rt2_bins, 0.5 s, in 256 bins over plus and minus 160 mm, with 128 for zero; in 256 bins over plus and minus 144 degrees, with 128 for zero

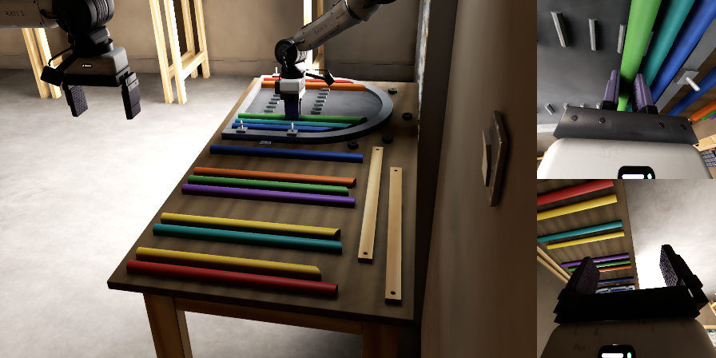R 443 74 298, 0 0 -100, 0 -100 0, 94. L -148 283 38, 15 1 -99, 99 0 15, 21. Base. Camera 1254 589 669, -83 -23 -50, -24 97 -6

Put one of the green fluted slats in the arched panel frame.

0 128 128 128 128 128 128 0 128 128 126 127 127 128 157 128 128 128
